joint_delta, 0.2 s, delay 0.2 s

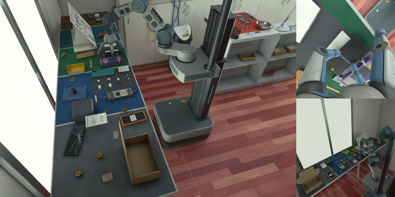R joints 31 -2 35 89 -7 57 -114, 587 -275 31, 0 7 -100, 0 100 7, 47, tips 0 -33 158, 110 0 149, 0 33 158, -110 0 149. Torso joints 580. Base. Camera 656 1179 933, -17 -68 -71, -97 25 0

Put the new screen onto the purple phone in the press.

R492486462506548519482485t500506498i497500501m500492497r502500501
